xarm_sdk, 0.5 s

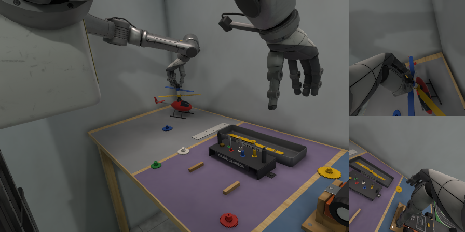R 483 -214 273, 0 0 -100, 100 0 0, 104, tips 9 -10 133, 25 112 135, 7 113 135, -11 113 131. L 676 507 176, 0 0 -100, 43 -90 0, 12, tips 16 -33 134, 26 -61 136, 7 -62 135, -11 -44 68. Base. Camera 37 -474 424, 49 80 -34, 83 -55 -12
right.set_servo_cartesian([482.7, -214.2, 272.9, -179.9, 0.1, 90.0])
right.set_gripper_position(850)
right.move_thumb(8.8, -10.0, 133.1)
right.move_index(24.9, 112.2, 134.9)
right.move_middle(6.5, 112.7, 135.3)
right.move_ring(-11.4, 113.1, 131.3)
left.set_servo_cartesian([676.5, 507.5, 176.3, -180.0, -0.3, 25.7])
left.set_gripper_position(101)
left.move_thumb(15.8, -33.4, 133.9)
left.move_index(25.9, -61.4, 135.5)
left.move_middle(6.8, -62.3, 134.8)
left.move_ring(-10.8, -43.7, 67.6)
base.move(0.0, 0.0, 0.0)

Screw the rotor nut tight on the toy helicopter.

right.set_servo_cartesian([482.5, -214.5, 273.0, -179.9, 0.0, 90.0])
left.set_servo_cartesian([676.0, 507.8, 171.9, -180.3, -0.1, -14.6])
left.set_gripper_position(0)
left.move_thumb(16.9, -49.1, 129.1)
left.move_index(24.3, -52.4, 132.1)
left.move_middle(6.0, -54.7, 131.5)
left.move_ring(-10.8, -44.9, 61.5)
base.move(0.0, 0.2, 0.0)
